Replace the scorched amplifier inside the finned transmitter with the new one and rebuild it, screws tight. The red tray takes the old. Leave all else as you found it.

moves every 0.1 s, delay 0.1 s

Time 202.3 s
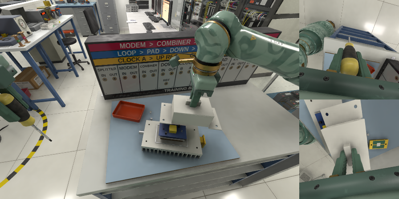C544 R539574324499600499514501599013e604536298 L417557298500600500484500599029e373499240 E493544

R540508529
R540512529
R540513529
R539512529
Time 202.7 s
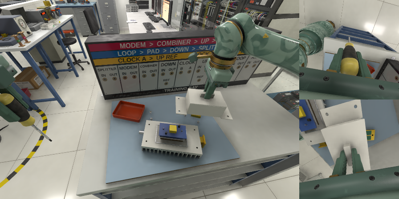C544 R556578337500600499514501599013e611536292 L417557298500600500484500599029e373499240 E493544

R539512529
R539513529
R539513529
R539513529
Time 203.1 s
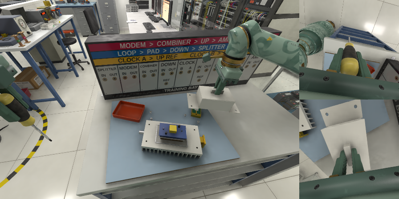C544 R571583348500600499515501599013e613537290 L417557298500600500484500599029e374499240 E493544

R539513529
R539512529
R539512529501500499500
R538513529
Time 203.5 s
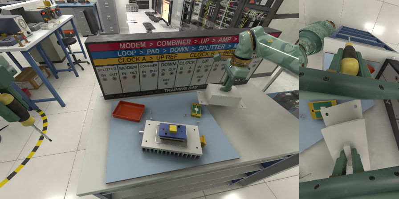C544 R589589361500600499515501599013e610539293 L417557298500600500484500599029e373499240 E493544

R535515528
R524521519
R511525509
R504520503
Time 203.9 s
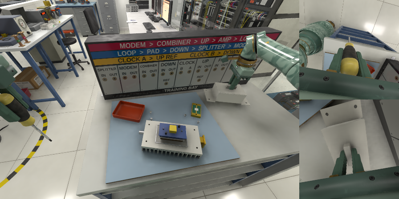C544 R605596373500600499515501599013e599541301 L417557298500600500484500599029e373499240 E493544

R500512500
R499504499
hold
hold
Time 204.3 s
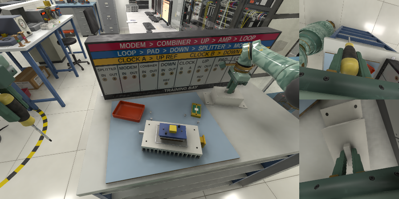C544 R607604374501600500515500599013e596544303 L417557298500600500484500599029e374499240 E493544

R499501500500500500516
hold
hold
hold
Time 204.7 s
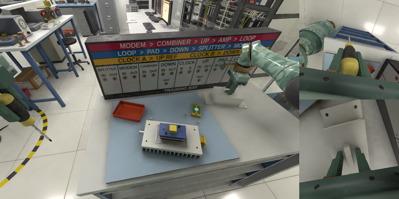C544 R606604374501600500514500599029e596544303 L417557298500600500484500599029e374499240 E493544

R500498499
R500489499
R500479499500500500510
R492478493
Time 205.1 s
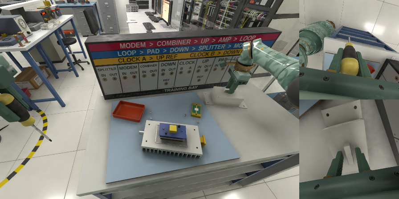C544 R606601374501600500515500599029e596543302 L417557298500600500484500599029e374499240 E493544

R480481485
R470488476
R462493470
R457496467
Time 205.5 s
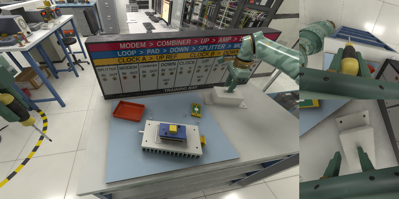C544 R597595367501600500514500599039e606540297 L417557298500600500484500599029e373499240 E493544

R456496467
R457496467
R457496467
R456496466
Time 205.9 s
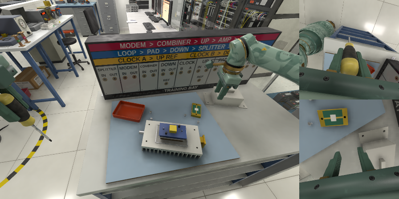C544 R578593353501600501514499599039e613541290 L417557298500600500484500599029e374499240 E493544

R456496467
R456496467
R457496467
R457496467499500500500
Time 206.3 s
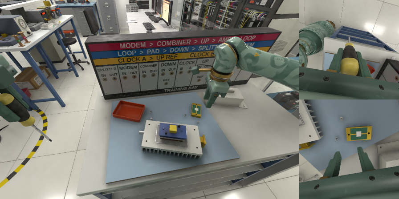C544 R559592340501600501515499599039e613542291 L417557298500600500484500599029e374499240 E493544

R456496468
R455496467
R456496467
R457496467
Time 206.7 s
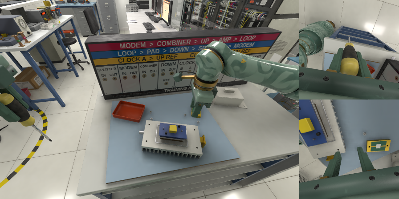C544 R541590326501600500515500599039e607544296 L417557298500600500484500599029e374499240 E493544

R457497468
R462498472
R469499476
R482499486
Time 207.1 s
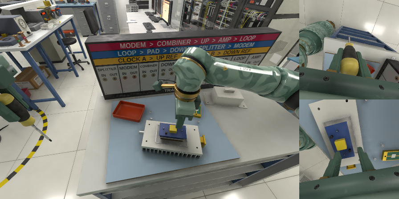C544 R524589313501600500515500599039e595546303 L417557298500600500484500599029e374499240 E493544

R494499495
R499500499
hold
hold
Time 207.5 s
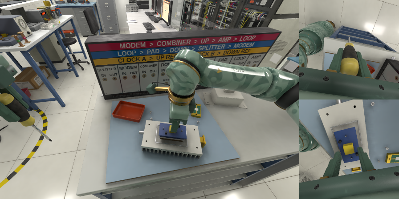C544 R520589311501600500515500599039e591546305 L417557298500600500484500599029e374499240 E493544

hold
R501507500500499500500
R501515500
R501517499500499501500
R500514499
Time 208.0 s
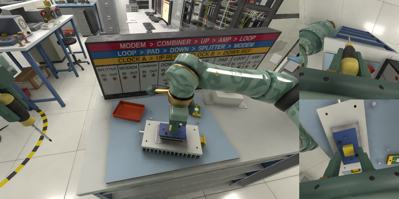C544 R520592311501600500514500599039e591548305 L417557298500600500484500599029e374499240 E493544

R500508499
hold
hold
R500500500501500500460
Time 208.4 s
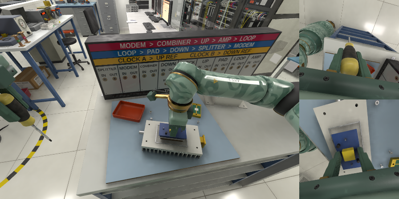C544 R520596311500600500513500599039e592551304 L417557298500600500484500599029e374499240 E493544

hold
hold
R501499500
R501498500
R500491500
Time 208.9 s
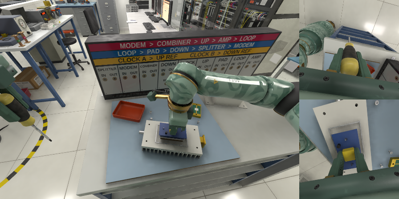C544 R521596311500600500513500599025e592551304 L417557298500600500484500599029e374499240 E493544

R500485500
R500489500
hold
hold
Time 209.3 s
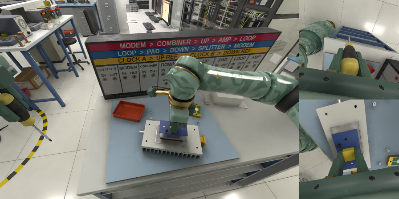C544 R520592311500600501513499599025e592549304 L417557298500600500484500599029e374499240 E493544

R497495514
R494493529
R491500539
R490511544500500500500
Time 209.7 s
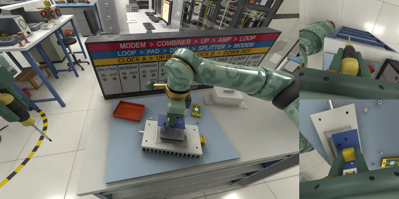C544 R519591319500600500513500599025e590547305 L417557298500600500484500599029e374499240 E493544

R490518546
R491521545
R491522545501500500500
R490523545
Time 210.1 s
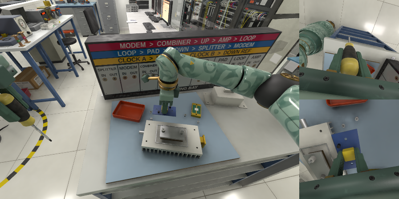C544 R515599339500600499513501599025e581548308 L417557298500600500484500599029e374499240 E493544

R490523545
R491523543
R493524533
R495523521501500500500
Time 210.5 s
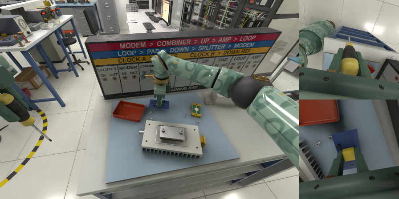C544 R511609358501600499513501599025e567551311 L417557298500600500484500599029e374499240 E493544

R498518511
R499511503
R500505500
hold
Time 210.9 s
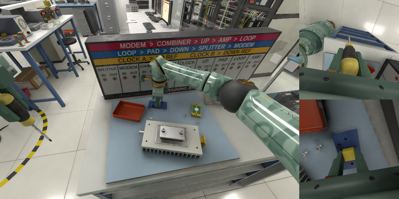C544 R510616362501600500513500599025e560554310 L417557298500600500484500599029e374499240 E493544

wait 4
R500501499
hold
hold
R500501499499500500515
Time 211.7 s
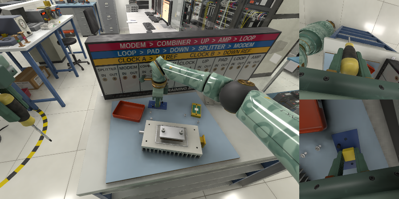C544 R510616362500600500513500599025e560555311 L417557298500600500484500599029e374499240 E493544

hold
hold
hold
R500495500
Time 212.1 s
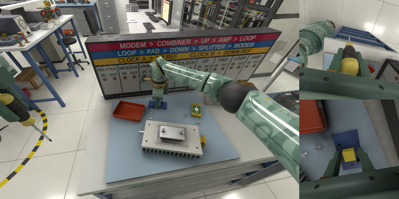C544 R510616362500600499513501599040e560555310 L417557298500600500484500599029e374499240 E493544

R500486500
R502479494500500500521
R504475484
R506475472
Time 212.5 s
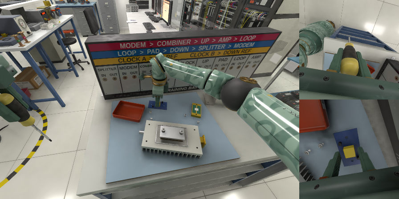C544 R510611361500600499513501599054e562552311 L417557298500600500484500599029e374499240 E493544

R509476462
R510477455500500500500
R510478452
R510478451
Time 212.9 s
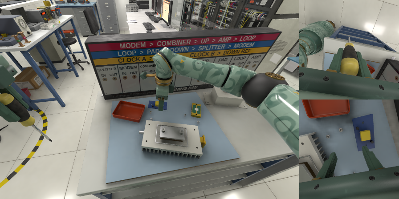C544 R513601346500600500514500599061e576549310 L417557298500600500484500599029e374499240 E493544

R510478451
R510481450
R511487449
R510498456
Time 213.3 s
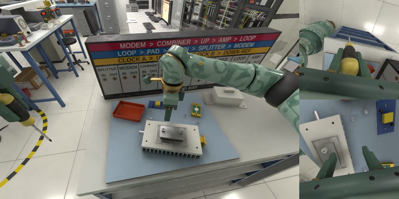C544 R517593328500600501514499599061e587546307 L417557298500600500484500599029e374499240 E493544

R507510468
R503512482
R501507492
hold
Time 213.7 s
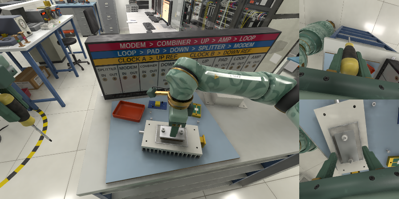C544 R520594311500600500514500599061e592549304 L417557298500600500484500599029e374499240 E493544

hold
hold
R500508499
R500515499
R501516499
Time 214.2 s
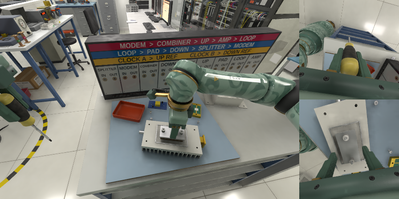C544 R520596311500600499514501599061e592550304 L417557298500600500484500599029e374499240 E493544

R501514500
R500509499
hold
hold
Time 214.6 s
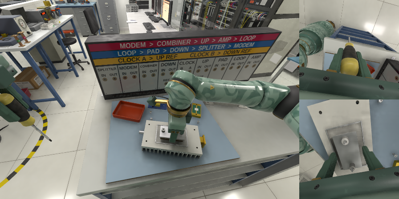C544 R521602311500600499514501599061e592554303 L417557298500600500484500599029e374499240 E493544

R500499500500500499460
R501499500500500499460
R500500500500500500460
R500500499501500500490
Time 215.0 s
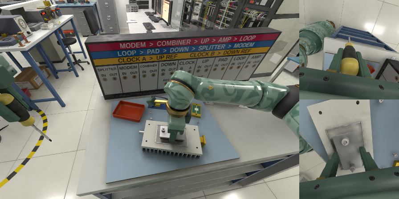C544 R520602311501600499514500599049e592553303 L417557298500600500484500599029e374499240 E493544

R500498499501500500490
R500491499500500500490
R500482500
R500478500
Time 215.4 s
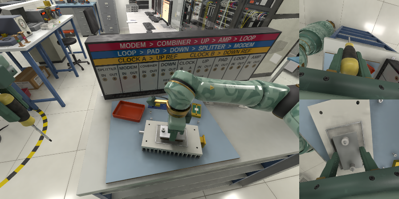C544 R520601311501600500514500599049e592553303 L417557298500600500484500599029e374499240 E493544

R500480500
R500488499
hold
R500499500
